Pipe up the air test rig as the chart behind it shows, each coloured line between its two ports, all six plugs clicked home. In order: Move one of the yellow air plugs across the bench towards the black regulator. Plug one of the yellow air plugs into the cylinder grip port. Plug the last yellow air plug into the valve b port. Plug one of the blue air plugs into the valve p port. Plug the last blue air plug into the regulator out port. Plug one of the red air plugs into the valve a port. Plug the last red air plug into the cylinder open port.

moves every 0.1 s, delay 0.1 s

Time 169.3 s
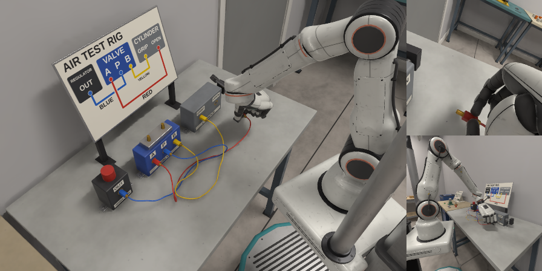C548 R539724480486598514570500572000t525551655i526579657m510564590r486561580l469559573e590589405

R502498498501492501500
hold
hold
hold
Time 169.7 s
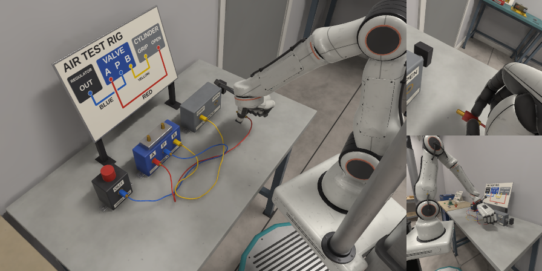C548 R539723479483598513560500580000t525551655i526579657m510564590r485561580l469559573e594587403

hold
R496500504500499500500
R490501509
R483502513499498499500
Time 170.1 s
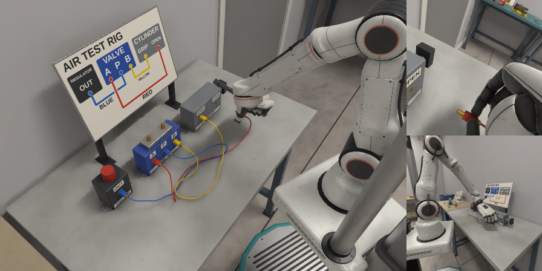C548 R537723480483598513559500581000t525551655i526579657m510564590r485561580l469559573e594587403

R479501516499498499500
R477501519499498499500
R476500519
R479500516
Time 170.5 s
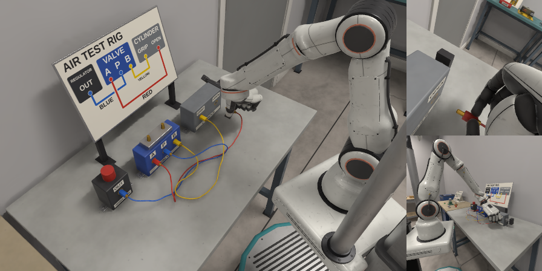C548 R528724488485598510557500582000t525551655i526579657m510564590r485561580l469559573e586590409

R484499512
R490499508
R496499504
R499498502
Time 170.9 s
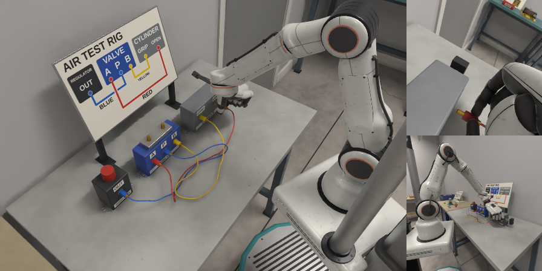C548 R521725492485598510557500582000t525551655i526579657m510564590r485561580l469559573e580593413

hold
R501499500
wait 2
R500499500
R498499500
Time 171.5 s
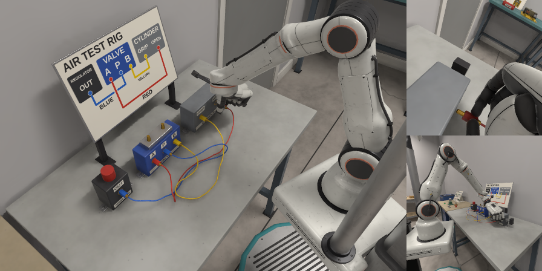C548 R521724493484598511557500582000t525551655i526579657m510564590r485561580l469559573e580593413

R497499501
R497499502
R498499503
R498499503
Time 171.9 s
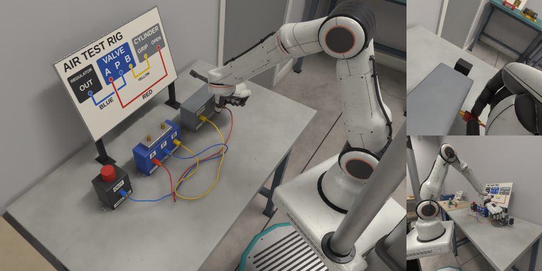C548 R519724494484598511557500582000t525551655i526579657m510564590r485561580l469559573e579594414

hold
hold
hold
R497499503
R494499504
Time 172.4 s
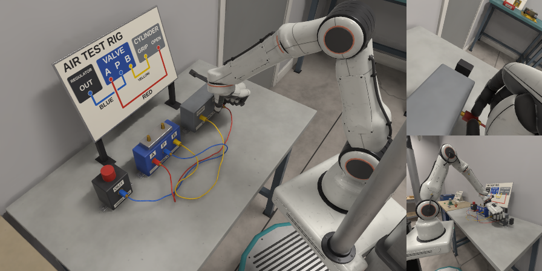C548 R519724494484598511557500582000t525551655i526579657m510564590r485561580l469559573e578594414

R492499505
R492499506
R491498507
R490498507
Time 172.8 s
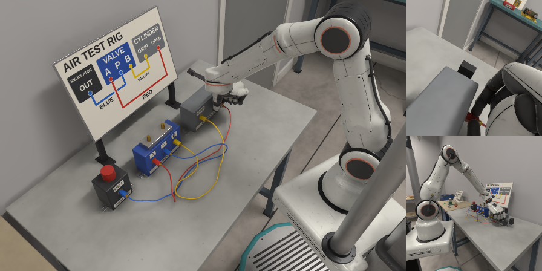C548 R517724496485598511557500582000t523551655i526579657m510564590r485561580l469559573e577595415

R490499506
hold
hold
R497499501
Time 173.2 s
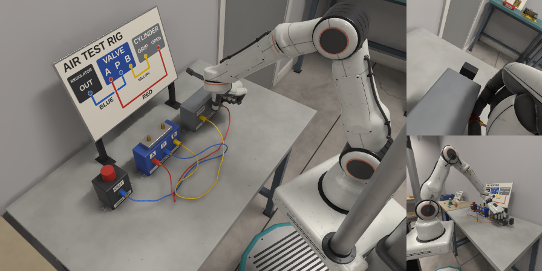C548 R516724496485598511558500582000t522551655i526579657m510564590r485561580l469559573e576596416

R501499499
R501499498
hold
hold
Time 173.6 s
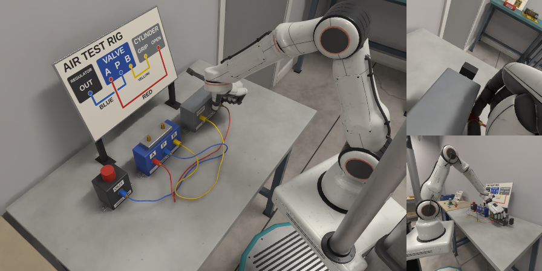C548 R516724496484598511557500582000t523551655i526579657m510564590r485561580l469559573e577595415

hold
R502500499
R503500498
Rt503520489m500500499r500500499
hold
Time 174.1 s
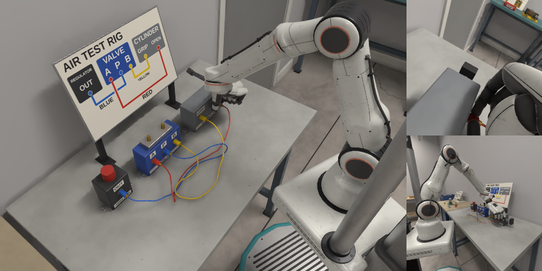C548 R516724496484598511557500582000t523551655i526579657m510564589r485561580l469559573e577595415

hold
R502500498t501510495i502490494
Rt501500500i500499500m500500501l500500501
Rt500499500i500501500l500500501
R502500499t500498500i500502500l501500500
Rt500498500i500502500l501500500
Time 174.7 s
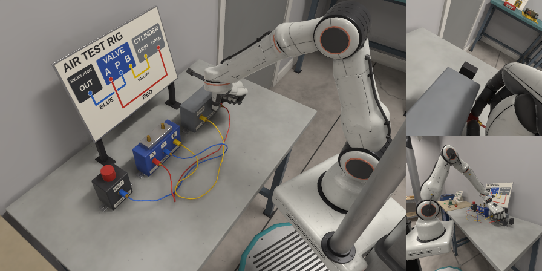C548 R516724496484598511557500582001t524550655i526580657m510564589r485561579l468559573e577595415

Rt500497500i500503500
R502499499t500491500i499510500m500498506r500498505l501498503
R502499498t500491500i498510499m499499508l500498504
R502499499t501496500m499500508r500496506l501497508
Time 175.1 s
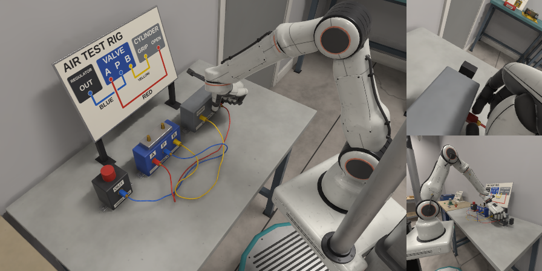C548 R517724495484598511557500582011t524543655i525588657m510563593r486560582l469558575e577595415

Ri500502500m500500508r500498507l501499505
Rm500499507r500499506
Rm500500503r500501505l501500502
R502498499m500500503r500500503l501499503
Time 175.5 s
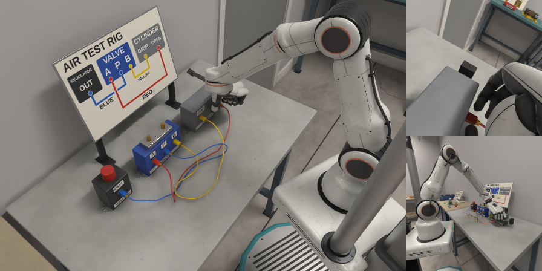C548 R517724495484598511557500582015t525541655i525592657m509562603r486557590l469556581e577595415

R508494494r500500503l500500502
R515488489l500500502
R521478485
R525471482
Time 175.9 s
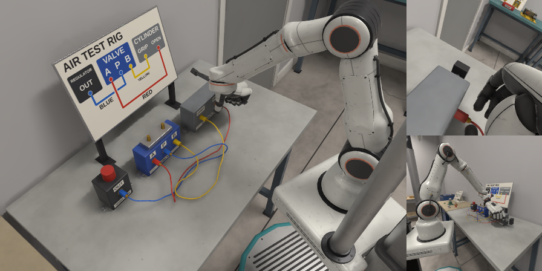C548 R521721492484598511557500582015t525541655i525592657m509562605r486557594l469556584e581593412

R531466477
R537465473
R539464471
R538466472
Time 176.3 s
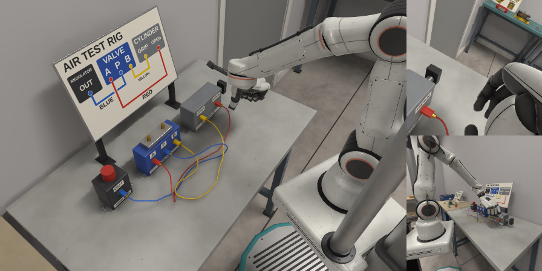C548 R535706482484598512557500582015t525541655i525592657m509562605r486557594l469556584e599586400

R534471475
R528477480
R520484486
R514488490
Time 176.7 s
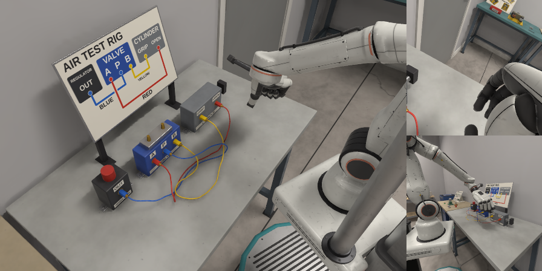C548 R549694472483598512557500582015t525541655i525592657m509562605r486557594l469556584e621586386

R507494495
hold
hold
hold
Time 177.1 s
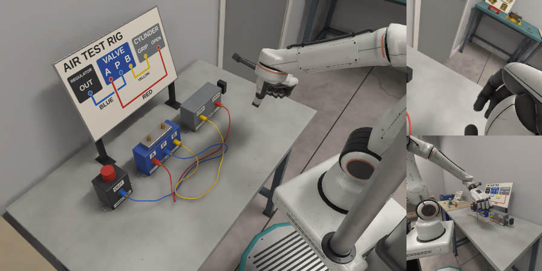C548 R551692470484598511557500582015t525541655i525592657m509562605r486557594l469556584e626587383

hold
hold
hold
hold
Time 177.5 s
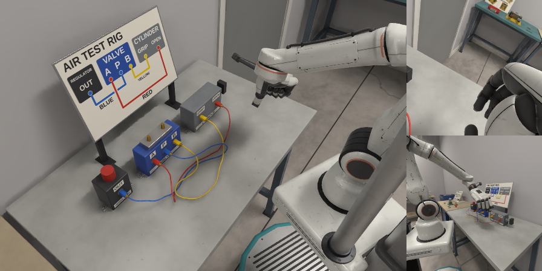C548 R551692470484598511557500582015t525541655i525592657m509562605r486557594l469556584e626587383

hold
hold
hold
hold
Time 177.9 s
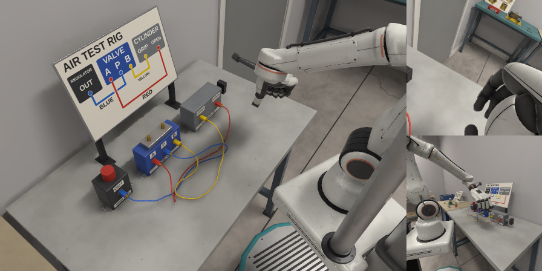C548 R551692470484598511557500582015t525541655i525592657m509562605r486557594l469556584e626587383

done
